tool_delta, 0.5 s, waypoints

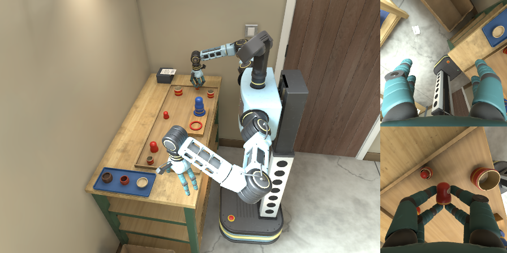R -22 1053 1566, 0 100 1, 74 1 -67, 18, tips 18 -17 131, 19 17 131, -19 10 128, -19 -8 128. L -94 828 599, 0 100 0, -59 0 80, 112, tips 19 66 131, 19 -66 131, -19 -66 131, -19 66 131. Base. Camera 1139, -5 68 73, 100 7 0

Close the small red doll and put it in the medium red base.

R436512539500499490485t500506498i500492498m500499500r500500500 L500500500 B500500500
